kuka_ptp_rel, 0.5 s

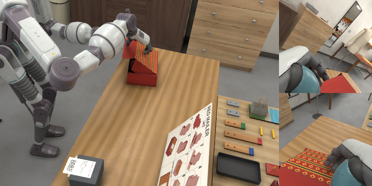R joints 69 39 -62 111 51 -72 74, 661 -9 187, -21 42 -88, 97 -1 -23, 91, tips 21 2 153, 30 113 155, 5 113 155. L joints 12 15 -25 117 -43 -53 133, 664 125 125, 85 -41 -33, -43 -90 0, 25, tips 22 -37 153, 29 -84 155, 6 -79 154. Torso joints 524. Base. Camera 629 -1381 1050, 4 75 -66, 100 2 8

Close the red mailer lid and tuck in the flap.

R: PTP_REL {A1 -0.14, A2 -0.03, A3 -0.08, A4 -0.03, A5 -0.08, A6 0.05, A7 0.03}
R: GRIP(90.7)
L: PTP_REL {A1 -4.91, A2 1.36, A3 0.12, A4 4.59, A5 -1.63, A6 -0.36, A7 0.80}
L: GRIP(63.9)
L: SET_thumb({thumb_x -0.8, thumb_y 17.5, thumb_z 0.1})
L: SET_index({index_x -0.5, index_y -15.7, index_z 0.2})
L: SET_middle({middle_x 0.0, middle_y -18.3, middle_z 0.0})
SET_torso({t1 0.8})
